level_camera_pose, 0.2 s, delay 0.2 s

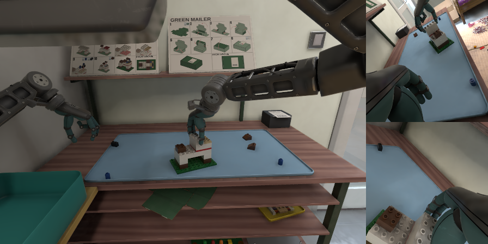R 43 289 627, 0 100 1, -36 -1 93, 57, tips 15 13 124, 24 85 125, 6 85 125, -10 43 56. L -372 273 615, 0 100 0, -93 0 -36, 43, tips 15 -18 124, 24 -76 125, 7 -76 125, -10 -40 66. Base. Camera 399, -1 34 94, 100 3 0
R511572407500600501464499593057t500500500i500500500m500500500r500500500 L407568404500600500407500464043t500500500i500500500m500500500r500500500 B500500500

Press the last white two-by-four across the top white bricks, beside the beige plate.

R511572407500600500464500593054t500499500i500501500m500501500 L407568403500600500407500464043i499500500
